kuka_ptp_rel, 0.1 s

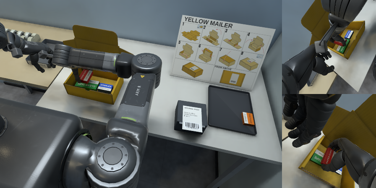R joints 88 3 -93 93 46 -87 90, 480 106 82, 1 0 -100, 100 4 1, 65, tips 16 6 124, 21 87 125, 3 87 125, -12 87 122, -27 83 109. L joints 52 62 -36 129 69 -80 24, 415 218 157, 0 0 -100, -86 52 0, 31, tips 14 -24 124, 21 -69 125, 4 -69 125, -12 -70 122, -28 -73 109. Torso joints 254. Base. Camera -76 -289 712, 62 13 -77, 23 -97 3

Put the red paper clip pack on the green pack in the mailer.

R: PTP_REL {A1 -0.41, A2 -0.02, A3 -1.09, A4 -0.20, A5 -0.53, A6 0.86, A7 0.69}
R: GRIP(50.4)
L: PTP_REL {A1 0.08, A2 0.01, A3 0.04, A4 0.03, A5 0.07, A6 -0.07, A7 0.03}
L: GRIP(30.8)
